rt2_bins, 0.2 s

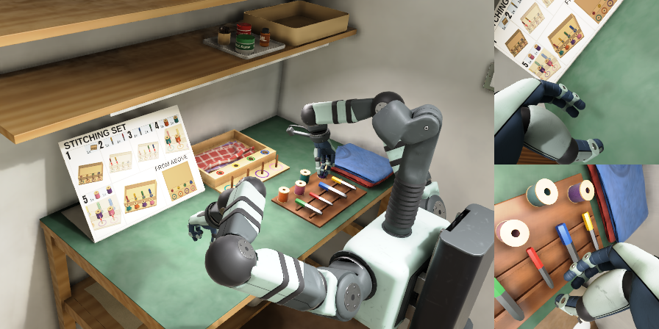R 436 -278 124, -35 39 -85, 0 -91 -42, 17, tips 13 25 104, 20 54 105, 5 54 105, -8 34 56. L 437 241 130, 0 0 -100, -100 -1 0, 40, tips 12 -14 104, 20 -66 105, 6 -66 105, -8 -34 56. Base. Camera -282 959 976, 55 -66 -51, -74 -67 7

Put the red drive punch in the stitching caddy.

0 129 128 119 128 128 128 203 128 128 128 128 128 128 128 128 128 128 128 128 128 128 128 128 128 128 129 128 128 128 128 128 128 128 128 128 128 128 128 128 128 128
